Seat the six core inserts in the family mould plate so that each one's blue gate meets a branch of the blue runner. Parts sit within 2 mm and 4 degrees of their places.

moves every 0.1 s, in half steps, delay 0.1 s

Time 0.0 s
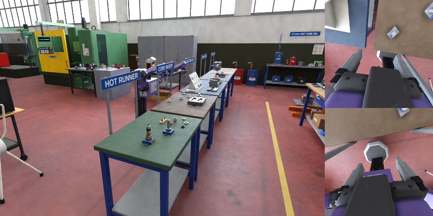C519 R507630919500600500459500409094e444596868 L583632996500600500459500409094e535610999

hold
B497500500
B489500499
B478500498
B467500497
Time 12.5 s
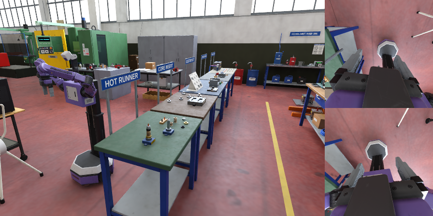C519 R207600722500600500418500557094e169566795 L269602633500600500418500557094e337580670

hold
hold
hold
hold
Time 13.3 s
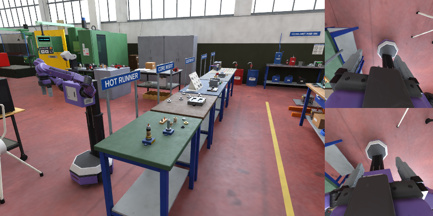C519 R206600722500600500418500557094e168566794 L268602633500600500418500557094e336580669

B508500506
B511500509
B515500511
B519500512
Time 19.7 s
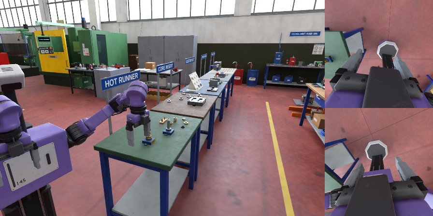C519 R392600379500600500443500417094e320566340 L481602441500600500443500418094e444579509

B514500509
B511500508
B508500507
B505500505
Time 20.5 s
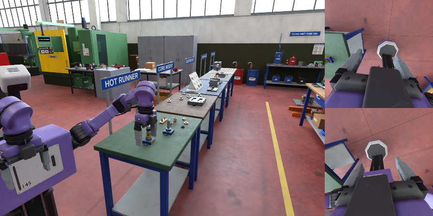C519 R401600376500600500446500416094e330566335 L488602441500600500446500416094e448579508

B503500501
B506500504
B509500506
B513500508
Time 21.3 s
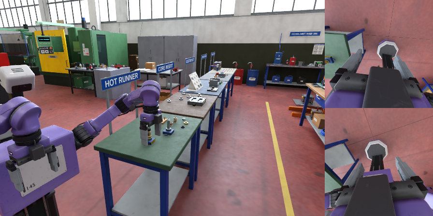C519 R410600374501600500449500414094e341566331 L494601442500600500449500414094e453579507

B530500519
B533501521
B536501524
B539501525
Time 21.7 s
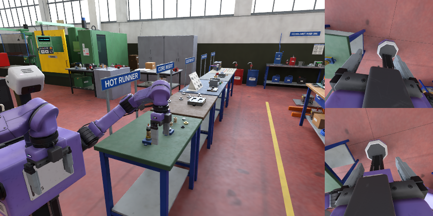C519 R425600372501600500455500411094e359566324 L505601444500600500454500411094e460579507

B542501526
B544501529
B547501532
R502500502 L500500502 B550502534
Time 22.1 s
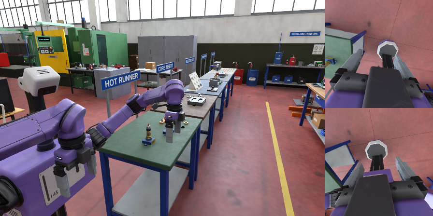C519 R446600369501600500462500408094e384566317 L520601448500600500462500408094e470579507

B553502536
B556502536
L502502502 B558502537
B560502539
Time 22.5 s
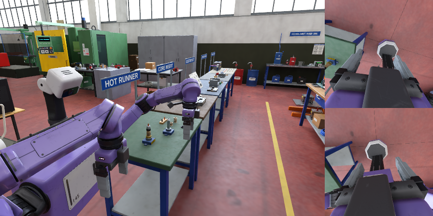C519 R474600370501600500472500404094e418565311 L538601456500600500472500404094e482580509

B562502541
B564503542
B566503544
B568503544
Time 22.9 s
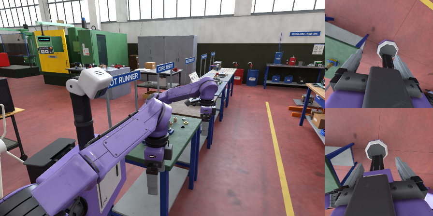C519 R506600373501600500484500401094e458565308 L559601467500600500484500401094e497580513

B569503544
B570503546
B572503547
B573504548
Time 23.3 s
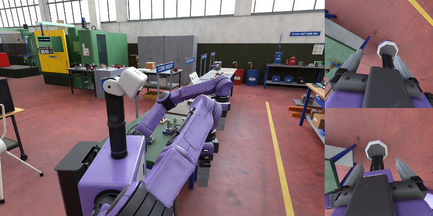C519 R540600382500600500498500400094e502565310 L580602482500600500498500400094e512580519

B574504549
B574504548
B575504547
B576504548
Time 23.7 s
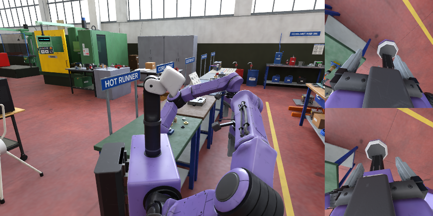C519 R576600397500600500513500401094e549565320 L600602502500600500513500401094e527580528

B576504549
B576504549
B576504549
B576504549
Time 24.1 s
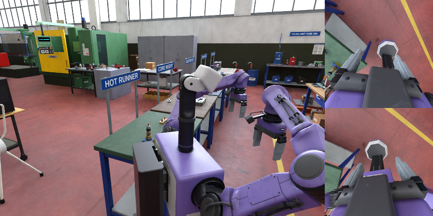C519 R610600417500600500528500404094e595565338 L618602525500600500528500404094e542580540

B576504549
B576504547
B575503547
B574503546
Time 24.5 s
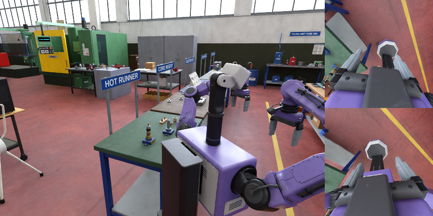C519 R640600443500600500543500410094e638565362 L631602551500600500543500410094e554580553

B573503547
B572503547
B570503545
B569503544
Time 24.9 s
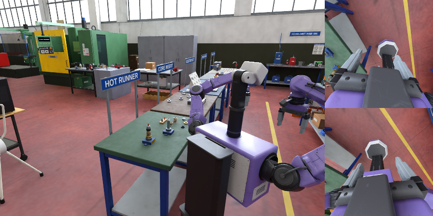C519 R666600472500600500556500417094e675565391 L641602577500600500555500417094e564580568

B568503543
B566503542
B564503541
B562503539
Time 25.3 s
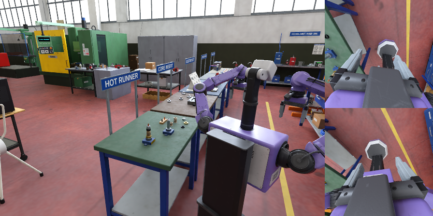C519 R685600502500600500567500425094e705565423 L646602603500600500566500425094e571580583

B561502537
B558502535
B556502535
B553502534
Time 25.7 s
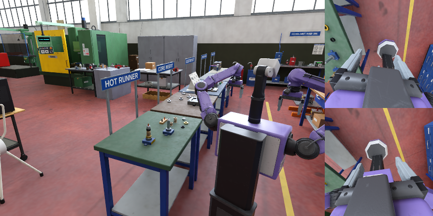C519 R699600530500600500575500434094e729565455 L648602626500600500575500434094e576580597

B551502531
B548501529
B545501527
B543501527
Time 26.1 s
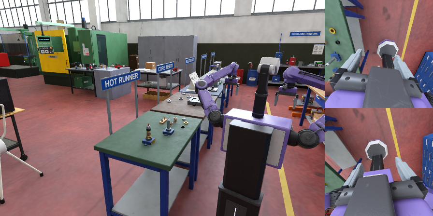C519 R707600556500600500582500442094e745565484 L647602645500600500582500442094e578580609

B540501525
B537501522
B533501520
L500498498 B530501518
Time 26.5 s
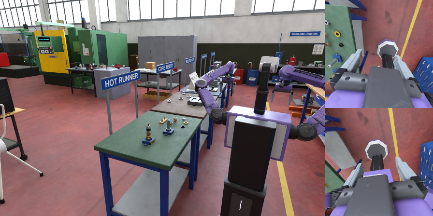C519 R712600577500600500586500449094e756565507 L645602661500600500586500449094e579580619

R500500496 B527500516
B524500513
B521500512
B517500511
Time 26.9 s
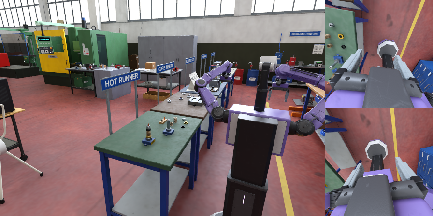C519 R715600590500600500589500454094e762566524 L643602671500600500589500454094e580579626

B514500509
B510500508
B507500507
hold
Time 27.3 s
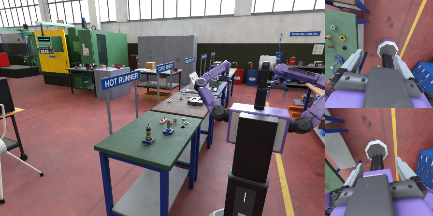C519 R716600598500600500590500456094e765566532 L642602677500600500590500456094e580579630

R500498498
hold
hold
hold
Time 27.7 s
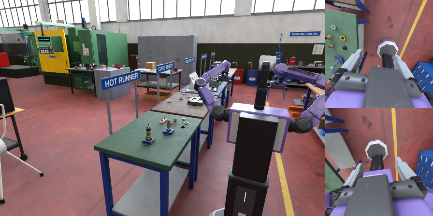C519 R716600599500600500590500457094e765566534 L641602677500600500590500456094e580579630

hold
hold
hold
hold
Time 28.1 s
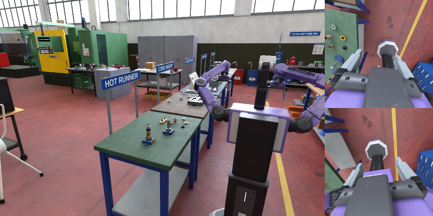C519 R716600599500600500590500457094e765566534 L641602677500600500590500457094e580579630

B501500500
B505500501
B511500503
B516500504
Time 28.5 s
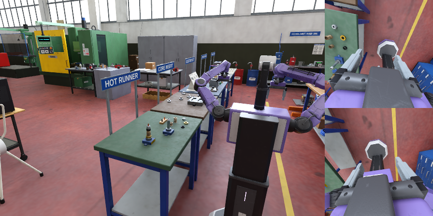C519 R716600600500600501590500457094e766566535 L641601677500600500590500457094e580579630

B521500505
B526500505
B531500507
B535500508
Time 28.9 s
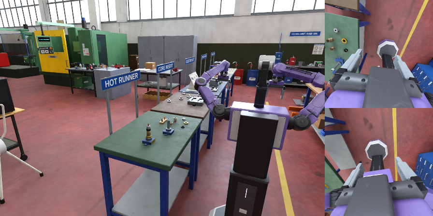C519 R719600610500600501591500459094e769566545 L642601686500600500591500459094e582580637

B540500510
B544500512
B548501514
B552501516
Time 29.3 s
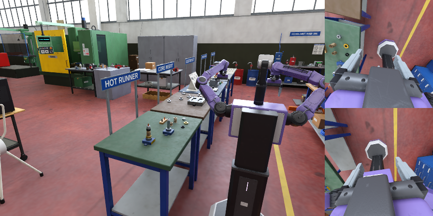C519 R724600628500600501593500462094e776566564 L645601702500600500592500462094e586579650

B556501515
B560501515
B563501517
B565501518
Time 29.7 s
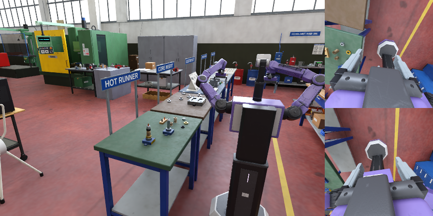C519 R729600655500600501594500467094e784566592 L647601724500600500594500466094e590579669

B567501519
B570501520
L498500500 B571501520
B572501520
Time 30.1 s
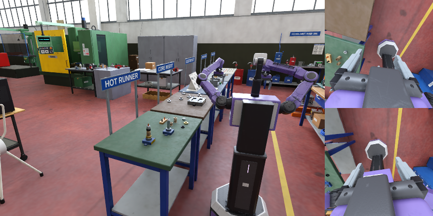C519 R734600686500600501596500472094e793566626 L648601751500600500596500472094e595579692

B574501521
B575502522
B575502522
B574502520
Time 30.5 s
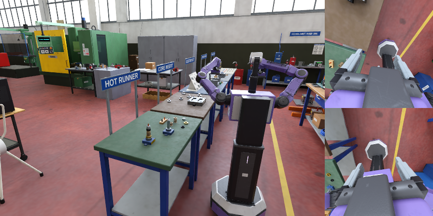C519 R738600721500600500598500479094e800566664 L647601779500600500598500479094e598579717

B574501519
B573501519
B572501520
B570502521
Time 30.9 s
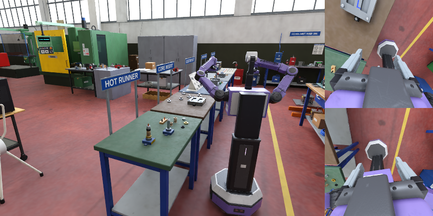C519 R739600755500600500599500485094e804566702 L645602808500600500599500484094e599579743

B569502520
B566501517
B564501515
B561501517
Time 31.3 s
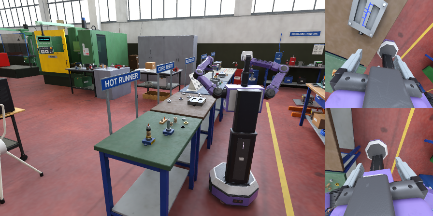C519 R738600787500600500600500490094e806566738 L641602834500600500599500490094e599579766

L502498498 B558501517
B554501515
B550501514
B546501512
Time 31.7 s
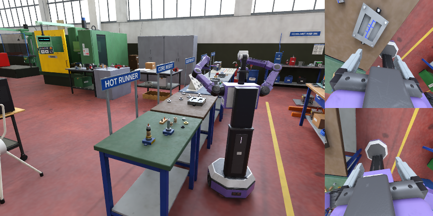C519 R736600813500600500600500495094e806566769 L636602856500600500600500495094e598579786

B542501511
B538501510
B533501508
B528500506
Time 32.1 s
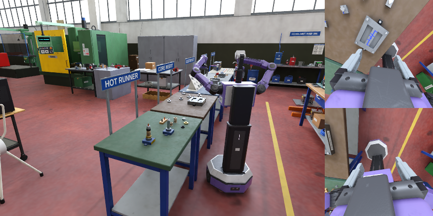C519 R733600832500600500600500499094e805566791 L632602871500600500600500499094e597579801

B523500505
B518500505
L502498496 B513500505
B508500503
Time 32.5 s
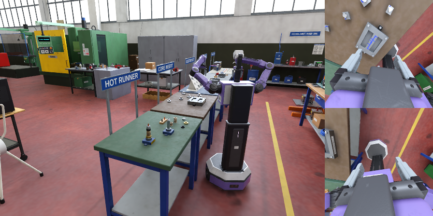C519 R732600842500600500600500500094e805566803 L631602880500600500600500500094e596579810

hold
hold
hold
hold
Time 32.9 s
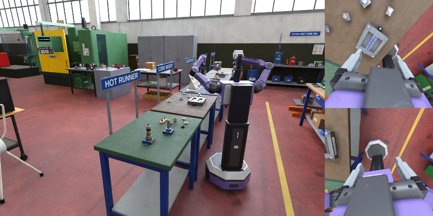C519 R732600843500600500600500501094e804566806 L630602880500600500600500500094e596579812

hold
hold
hold
hold
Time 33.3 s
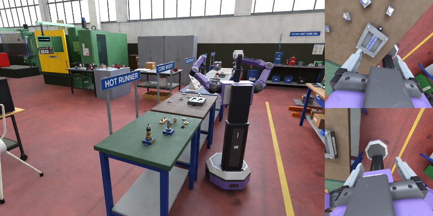C519 R732600843500600500600500501094e804566806 L630602880500600500600500500094e595579811

L500500498500500500460
L492510503500506500460
L478524506500512500460
L451556515500530500489
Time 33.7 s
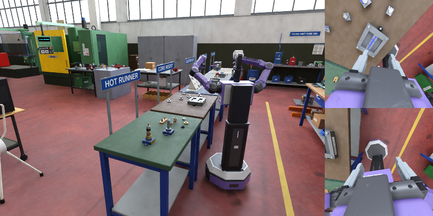C519 R732600843500600500600500501094e804566806 L630602880500600500600500499054e595580811

L422588524500546500500
L398614530500560500500
L385630533500568500500
L381636534500572500500
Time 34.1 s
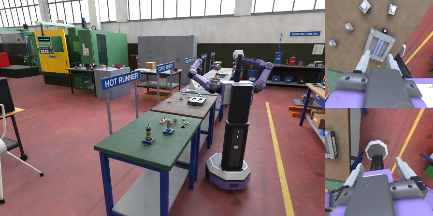C519 R732600843500600500600500501094e804566806 L618616884500600500597500475050e590586810

L379638536500574500500
L379638536500574500500
L377638536500574502500
L377640534502574502500
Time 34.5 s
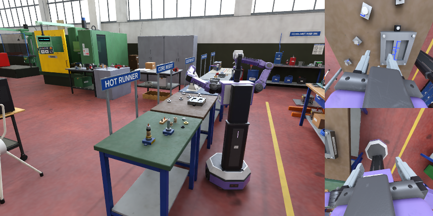C519 R732600843500600500600500501094e804566806 L599637889501600499579499439050e584595808

L377640534502574502500
L383636534502570500500
L390628531502566502500
L410610527502554502500
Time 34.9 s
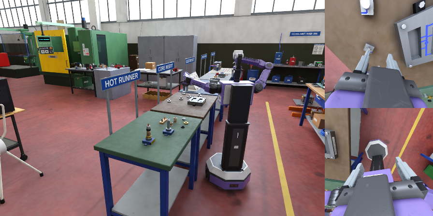C519 R732600843500600500600500501094e804566806 L580659895501600499549499413050e583603810

L432590521502542502500
L457560514502526502500
L477536508
hold
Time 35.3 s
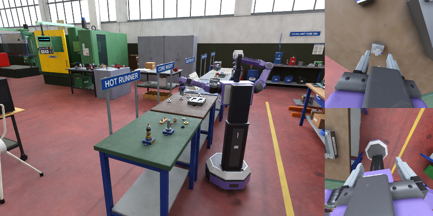C519 R731600843500600500600500501094e804566806 L569673898500600500529500404050e585609815

L496506502500502500500
L500502500
hold
hold
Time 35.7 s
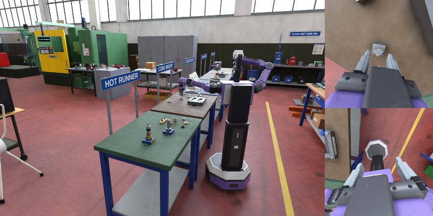C519 R732600843500600500600500501094e804566806 L568675898500600500527500404050e585610816

L500516500
L500532502500500500490
L500544502
L500546502500500500485
L500536502
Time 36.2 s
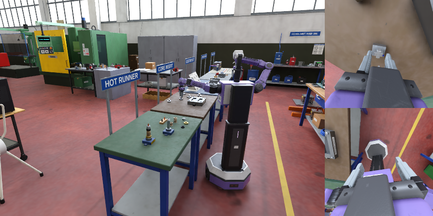C519 R732600843500600500600500501094e804566806 L568678898500600500527500404040e585611817

L500526500
hold
hold
hold
